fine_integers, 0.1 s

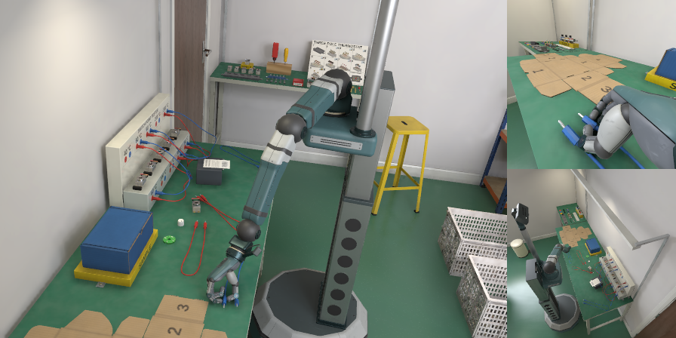R 275 690 798, -31 50 -81, 85 53 0, 6, tips 18 30 106, 18 58 108, 7 43 74. Base. Camera 48 1718 1824, 15 -87 -47, -97 -21 8
27547,69035,79751,-12466,-22382,-4029,601,1796,2968,10639,1830,5795,10800,668,4344,7405,0,0,0

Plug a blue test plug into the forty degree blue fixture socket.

27753,68948,79527,-12448,-22388,-4067,629,1700,2775,10601,1930,5295,10800,666,4346,7417,15,0,-2
